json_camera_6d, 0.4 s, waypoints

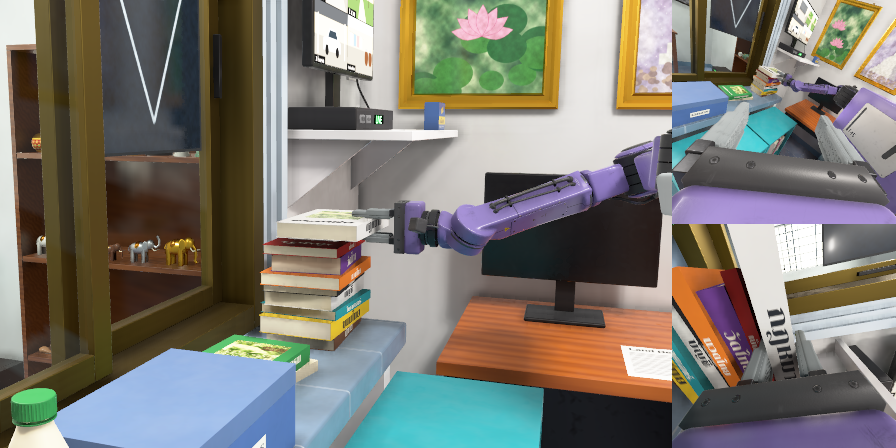R 45 1 1332, -95 -5 32, 0 -99 -14, 33. L 281 -32 485, -25 -7 97, 95 -23 23, 94. Camera 410, 1 -99 -14
{"right": {"position": [0.045, 0.001, 1.332], "rotation": [-0.320, 0.130, -0.939, 0.003, -0.990, -0.138], "gripper": 0.033}, "left": {"position": [0.281, -0.032, 0.485], "rotation": [-0.208, -0.971, -0.121, 0.946, -0.231, 0.228], "gripper": 0.094}}

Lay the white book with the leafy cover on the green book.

{"right": {"position": [-0.013, 0.014, 1.174], "rotation": [-0.341, 0.127, -0.932, 0.028, -0.989, -0.145], "gripper": 0.022}, "left": {"position": [0.282, -0.032, 0.483], "rotation": [-0.208, -0.971, -0.123, 0.946, -0.231, 0.229], "gripper": 0.094}}
